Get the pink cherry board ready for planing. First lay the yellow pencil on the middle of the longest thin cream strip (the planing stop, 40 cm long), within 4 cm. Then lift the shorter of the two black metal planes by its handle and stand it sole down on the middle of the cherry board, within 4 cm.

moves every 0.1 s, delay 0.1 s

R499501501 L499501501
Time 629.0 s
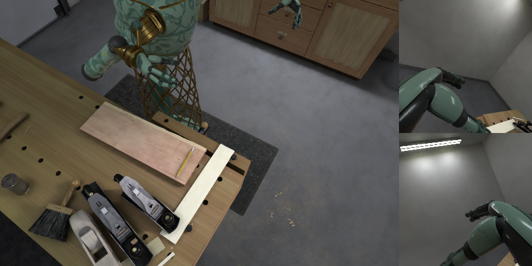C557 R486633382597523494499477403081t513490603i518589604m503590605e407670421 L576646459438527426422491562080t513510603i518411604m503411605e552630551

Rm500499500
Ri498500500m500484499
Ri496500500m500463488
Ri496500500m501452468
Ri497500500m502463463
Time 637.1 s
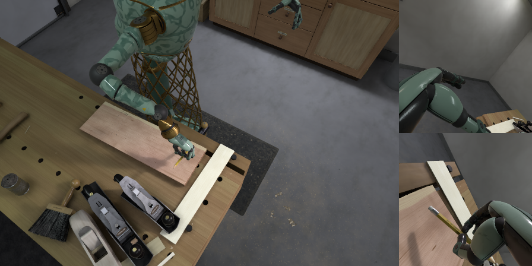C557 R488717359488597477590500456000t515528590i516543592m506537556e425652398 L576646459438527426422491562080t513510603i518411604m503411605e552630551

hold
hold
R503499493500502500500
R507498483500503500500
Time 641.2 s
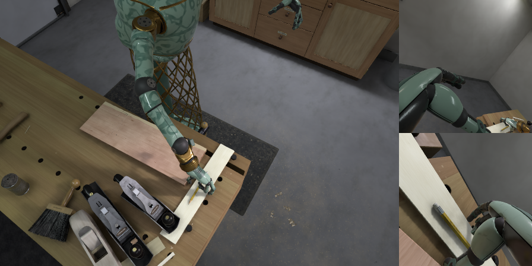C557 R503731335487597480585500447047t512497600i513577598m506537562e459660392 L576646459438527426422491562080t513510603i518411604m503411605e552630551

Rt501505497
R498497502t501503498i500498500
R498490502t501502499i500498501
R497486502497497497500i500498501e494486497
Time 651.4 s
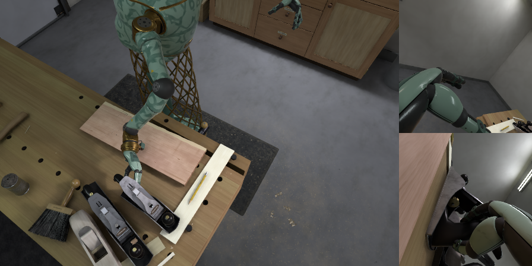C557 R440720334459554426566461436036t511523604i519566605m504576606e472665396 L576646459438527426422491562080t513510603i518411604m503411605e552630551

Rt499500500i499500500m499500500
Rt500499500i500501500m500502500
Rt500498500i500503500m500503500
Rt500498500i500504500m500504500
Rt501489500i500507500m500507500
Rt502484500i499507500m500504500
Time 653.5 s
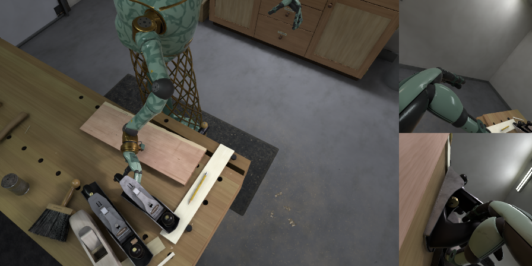C557 R440720333460553425566460436055t512506604i518573605m504573605e472665396 L576646459438527426422491562080t513510603i518411604m503411605e552630551

Rm500499500
Rt500506500i500495500m499500500
Rt500505500i500495500m499500500
Rt500504500i500495500m500499500
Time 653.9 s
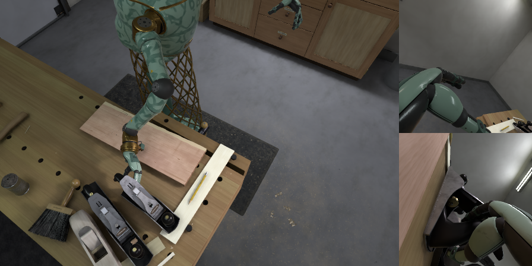C557 R440720333460553425566460436046t513512604i518567605m503573605e472665396 L576646459438527426422491562080t513510603i518411604m503411605e552630551

Rt500504500i500495500m501500500
Rt500503500i499500500
Rt500503500i500501500
Rt500506499i500494499m500497499
Rt502520496i500484497m500492499
Rt503533489i499475493m500487498
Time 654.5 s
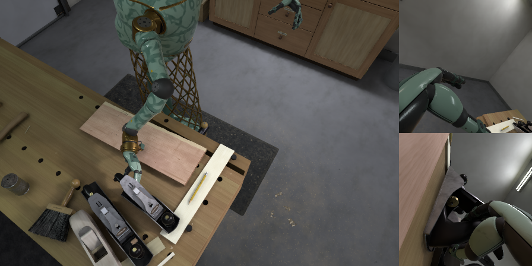C557 R440720333460553425566460436039t512516604i518565605m504571605e472665396 L576646459438527426422491562080t513510603i518411604m503411605e552630551

Rt504535487i499474492m500487498
Rt505536485i498473491m499487497
Rt508534486
Rt511532487i498474491m499487498
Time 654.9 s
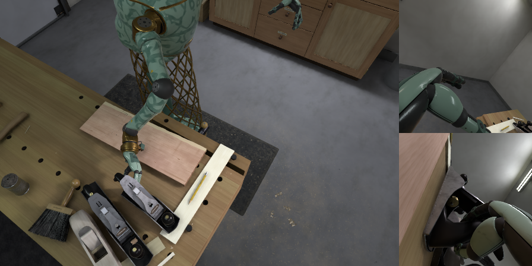C557 R440720333460553426566461436031t506521603i518562605m504568605e472665396 L576646459438527426422490562080t513510603i518411604m503411605e552630551

hold
hold
Rt513532486m500487497
hold
hold
Rt514533486
hold
hold
Rt515533485i496474490
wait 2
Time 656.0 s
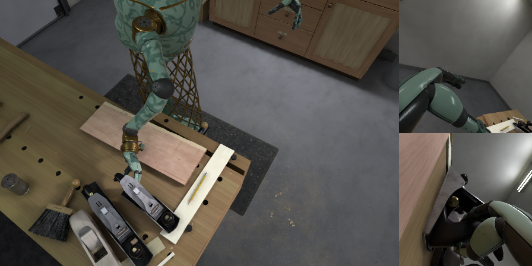C557 R440720333459553426566461436031t507521603i517562605m504567605e472665396 L576646459438527426422490562080t513510603i518411604m503411605e552630551

hold
Rt518534485i500474492m499488497
hold
Ri500473491
hold
R500497502
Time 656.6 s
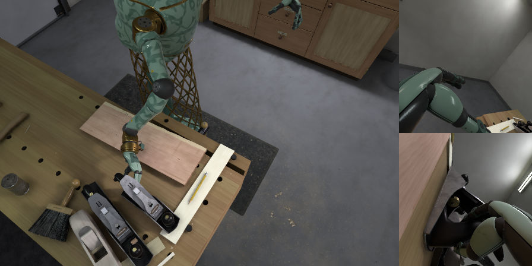C557 R440720333459553426567462436031t508521603i519562606m504567605e472665396 L576646459438527426422491562080t513510603i518411604m503411605e552630551

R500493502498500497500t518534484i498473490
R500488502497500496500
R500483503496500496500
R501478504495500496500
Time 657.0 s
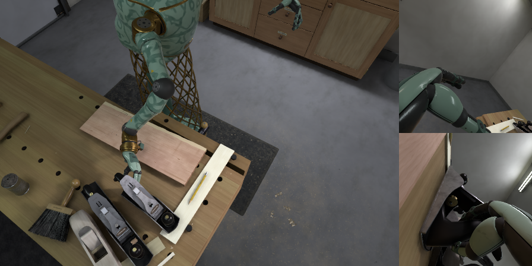C557 R439718332460554426566461436031t513519604i525560606m504565605e473662396 L576646458438527426422490562080t513510603i518411604m503411605e552630552

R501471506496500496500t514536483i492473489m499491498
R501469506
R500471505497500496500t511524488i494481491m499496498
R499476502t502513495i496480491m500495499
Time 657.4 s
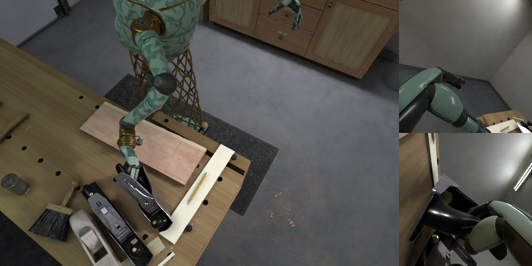C557 R440706333461553424566458437000t523542596i520547601m504553602e476654395 L576646460438527426422491562080t513510603i518411604m503411605e552630552

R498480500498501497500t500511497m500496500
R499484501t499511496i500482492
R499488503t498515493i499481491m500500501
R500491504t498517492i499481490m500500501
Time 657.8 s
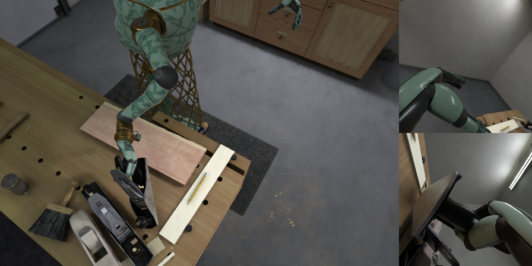C557 R440699332462552424565456438000t523542598i517544602m504546600e477650395 L576646459438527426422490562080t513510603i518411604m503411605e552630552

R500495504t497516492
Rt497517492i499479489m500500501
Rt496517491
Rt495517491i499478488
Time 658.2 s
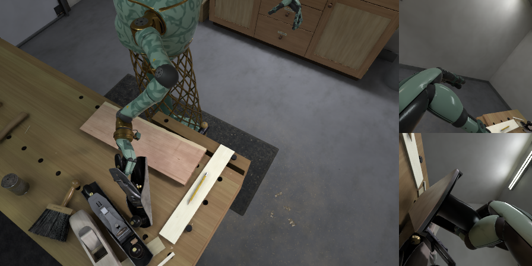C557 R440698333462552423565455438000t523542599i517544603m504544600e477650395 L576646459438527426422491562080t513510603i518411604m503411605e552630552

R500498504500499500500
R500498506501498501500t494518490i499477486
R499499508501497502500
R499499511501495503500
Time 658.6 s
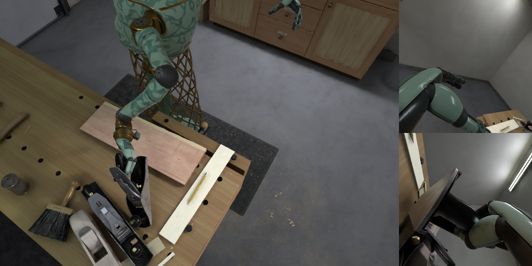C557 R440698333463551423567457440000t522542599i517544603m504544600e477650395 L576646459438527426422490562080t513510603i518411604m503411605e552630552

R499498513502494505500t493518490
R499498513502494505500t492518490
R499499513502493505500i499477486
R498499513502493505500t491518490m500502502
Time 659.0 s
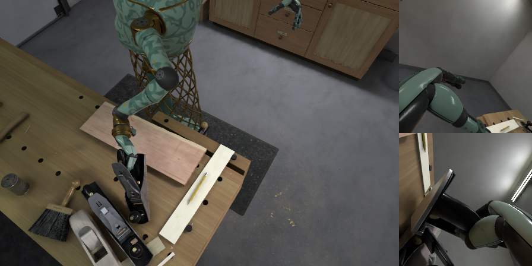C557 R440699337467550420576464446000t522542599i517544603m504544600e476653395 L576646459438527426422490562080t513510603i518411604m503411605e552630552

R498499513502493505500i499476486
R499499512502493505500t490519490
R499499512502494505500i498475485
R499499513502494505500t491519489i498473484m500502501
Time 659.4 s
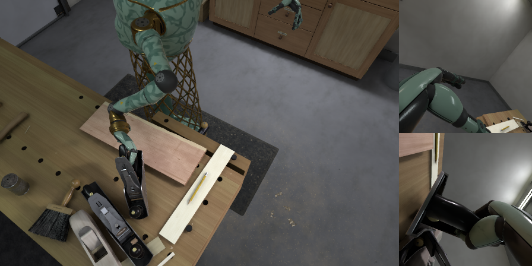C557 R440699341471549418585473454000t519542600i517546604m504543601e476656395 L576646459438527426422490562080t513510603i518411604m503411605e552630552

R500499513502493505500i498471482m500502501
R499498513502493505500
R499498513502493505500t499518490
R499499513502493505500
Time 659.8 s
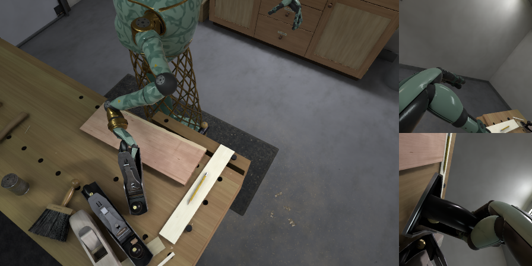C557 R439700346475548416591483463000t512543600i518545604m504543601e475659396 L576646459438527426422490562080t513510603i518411604m503411605e552630552

R499499512502494504500m500502502
R499499510502495503500
R500499508502496502500i497472482
R500498506502497502500
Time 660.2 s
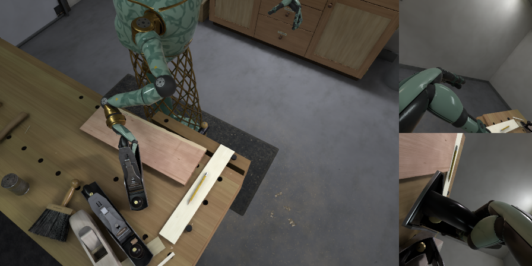C557 R439700349479547414595489471000t512543600i518544604m504542601e474661396 L576646459438527426422491562080t513510603i518411604m503411605e552630552

R500498505
Ri497472482
hold
hold
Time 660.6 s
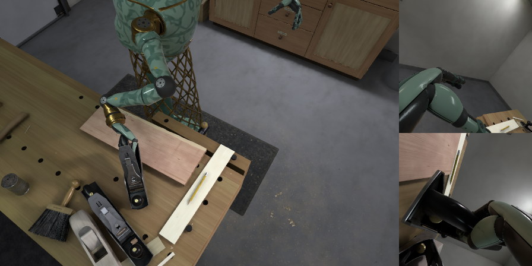C557 R439700350480547414596491472000t512543600i518544604m504542601e474662396 L576646459438527426422490562080t513510603i518411604m503411605e552630551

R496501503501498500500t499519489i497472481
R490504503501497500500m500504502
R486507502501496500500
R486508501501496500500
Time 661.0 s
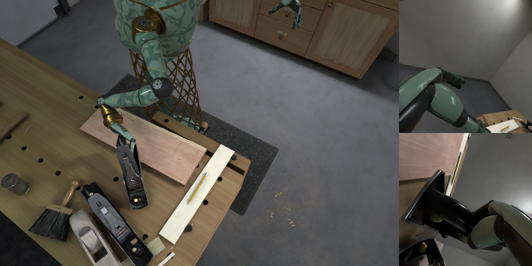C557 R436702350483546413597491477000t512543600i518544604m504542601e469664395 L576646460438527426422491562080t513510603i518411604m503411605e552630551

R485510500501496501500i497472481
R486510500501496501500t500519490
R487509501501496501500
R487509502502496501500t500518490i497472481m500502502
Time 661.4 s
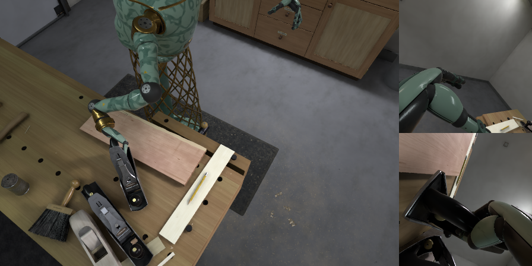C557 R430706350489544411598492483000t512543600i518544604m504543602e460668394 L576646459438527426422490562080t513510603i518411604m503411605e552630551

R488510503502497501500i497472482m500497498
R488510503502497501500
R488510502502497501500
R489510503502497501500
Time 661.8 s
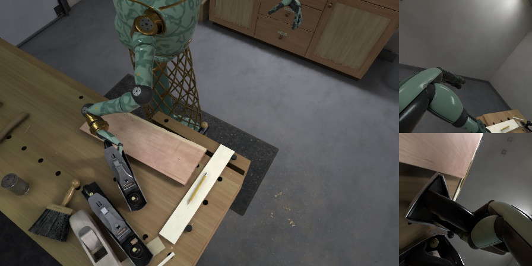C557 R425711350493542410599493489000t512543600i518543604m503542601e452672395 L576646459438527426422491562080t513510603i518411604m503411605e552630551

R490510504503498501500
R491509504503498501500t501518490
R492509504503497501500
R492508505502497501500
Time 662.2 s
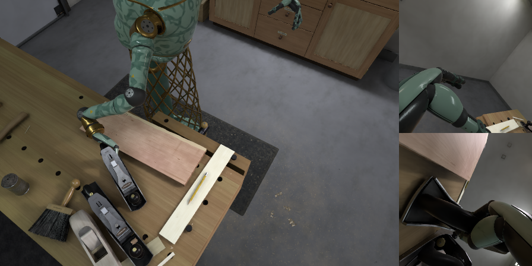C557 R421716350496542409600494493000t512542601i518543604m503542601e446675397 L576646459438527426422490562080t513510603i518411604m503411605e552630551

R491508506501498501500
R490511505
R489512504500499500500t506525484i498479488
R490511503500498500500
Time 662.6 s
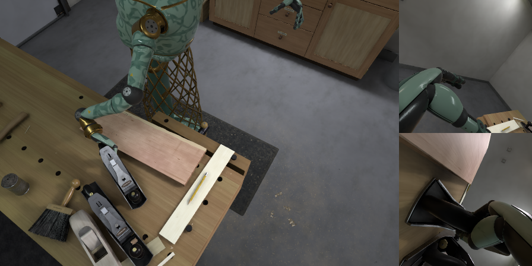C557 R419717352497542409600496495000t512543600i518543604m503542601e442676398 L577646461438526426422491562080t513510603i518411604m503411605e552630551

R492510501
hold
hold
R498504500
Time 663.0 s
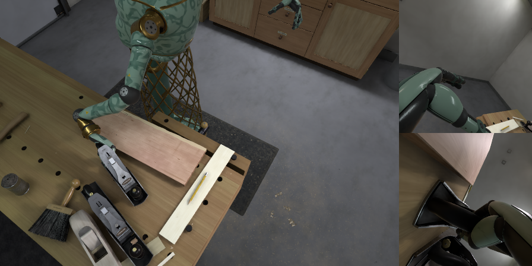C557 R417718352498543410600496496000t512544600i518544605m503543601e441677399 L576646459438527426422491562080t513510603i518411604m503411605e552630551

R499504500
Rt504517490i498482491m500498499
Rt501506497i499494498m500499500
R498503500t500499500i500501500m500501500
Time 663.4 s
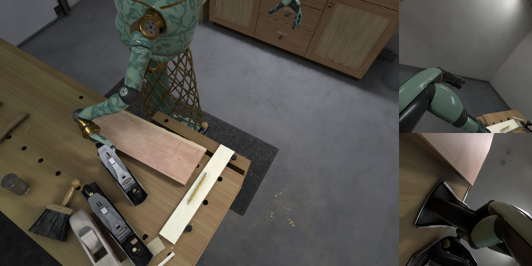C557 R417718352498542409600496496000t512544600i518545605m503543601e441677399 L576646460438527426422491562080t513510603i518411604m503411605e552630551

R498502501t500498500i500502500m500502500
R499501502t499497500i500501499m500504500
R499500503t499496500i500502499m500505500
R499500504t499479504i500512500m500512503
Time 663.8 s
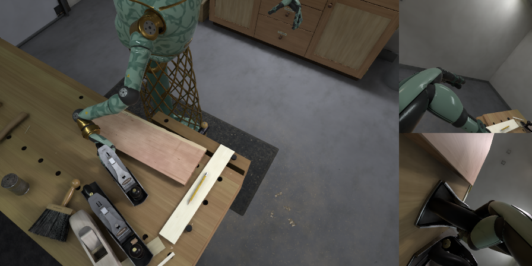C557 R417719353498542409600495496000t513542599i518549605m503545600e441677399 L576646459438527426422491562080t513510603i518411604m503411605e552630551

R500500504t500467504i500523499m499523504
R501500505t500465504i499527500m500525504e500495498 L500501502
R500501505i499517500m500520502e498491496
R500501504m501516501e496488495
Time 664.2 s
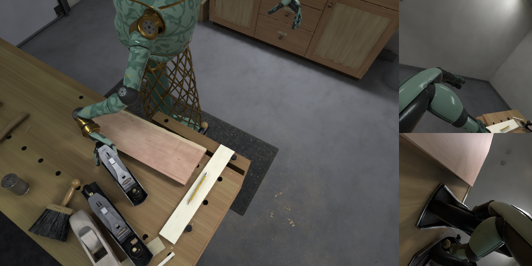C557 R417719354498542409600495496050t512508604i518575605m503566605e441675399 L575645459438527426422491562080t513510603i518411604m503411605e552630551

R502500504m500514500e498489495
R503499506t501498500m500512500e498490496
R502500508500502499500e498491497
R502500510500504499500m499508499e498488496
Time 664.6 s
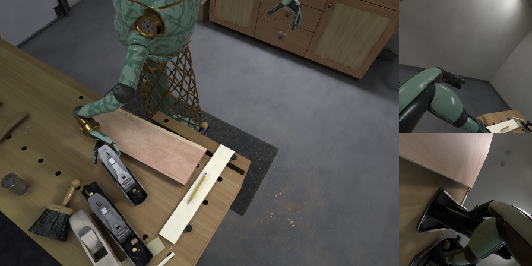C557 R417719356498542409600495495061t513503604i517576605m504578605e439671397 L576646459438527426422491562080t513510603i518411604m503411605e552630550

R501500512501505499500m499505499e498489496
R500501513501506499500m499501500e499489496
R501501512501508498500m500495500e499489496
R501501510501510496500m500494501e501488496
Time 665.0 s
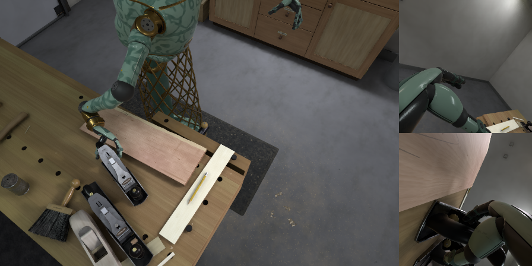C557 R418719361489543411599493485063t513503604i517576605m503581605e439666395 L576646459438527426422490562080t513510603i518411604m503411605e552630551

R501501508501513496500e501487496 L499500502
R502502505501515495500e502486496
R503501504500515495500m500499500e500486497
R503501504500515495500e501486497
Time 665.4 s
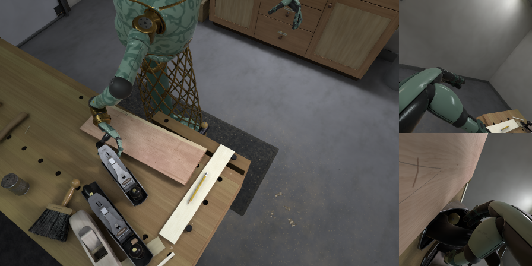C557 R418719364473546415592487464061t513503604i517576605m504576605e439660394 L576645459438527426422491562080t513510603i518411604m503411605e552630551

R502501503501516495500e501489498
R502501503501516495500
R503501503501515495500
R503501503500515495500
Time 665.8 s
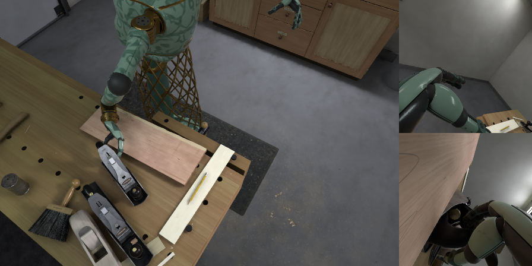C557 R419719365457549424579481442060t513503604i517576605m504576605e440656393 L576646459438527426422491562080t513510603i518411604m503411605e552630551

R502501503500516495500
R502501503501516495500
R502501503500514495500
R501501503500512496500
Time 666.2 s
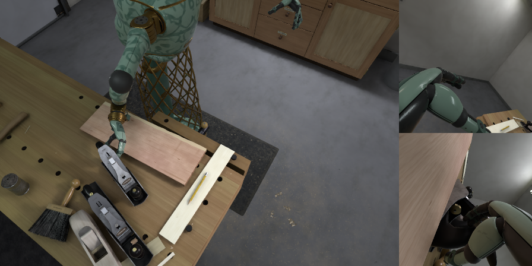C557 R420720366444553436562476425060t513503604i517576605m504576605e442653392 L576646459438527426422491562080t513510603i518411604m503411605e552630551

R501501502500509497500
R501501502500506498500
Rm500499500
R499500501
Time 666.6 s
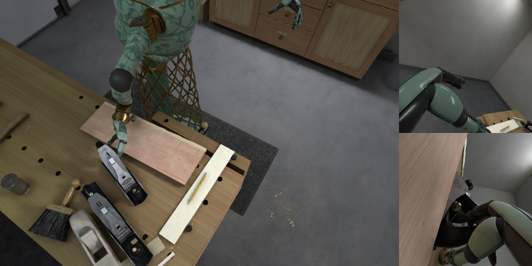C557 R420720366440556442553474419061t513503604i517576605m504577605e442651392 L576646459438527426422491562080t513510603i518411604m503411605e552630551

hold
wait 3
R499501501m499498500
R499502501
hold
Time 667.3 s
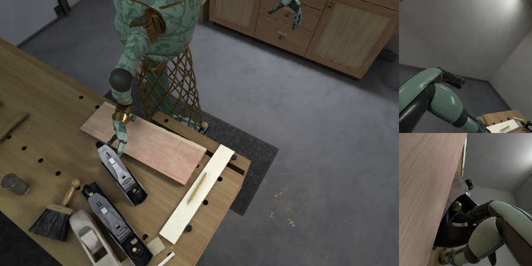C557 R420720366440555442554474420061t513503604i517576605m504576605e442651392 L576646459438527426422491562080t513510603i518411604m503411605e552630551

hold
Rm500498500
hold
R498501499499500499500
R495501496498500499500
R494501495497500498500m500498500
